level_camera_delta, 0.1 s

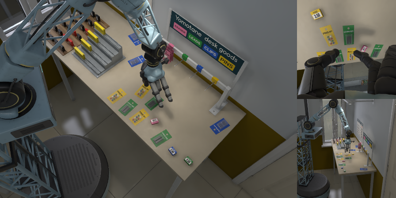R 55 1110 714, -1 99 -12, 59 -9 -80, 43, tips 0 -34 176, 30 122 159, 0 32 178, -30 125 156. Base. Camera 2087, 3 86 50, 100 -4 0

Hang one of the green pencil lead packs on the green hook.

R507546487492492517501t500500500i500503497m500500500r500500500 B500500500
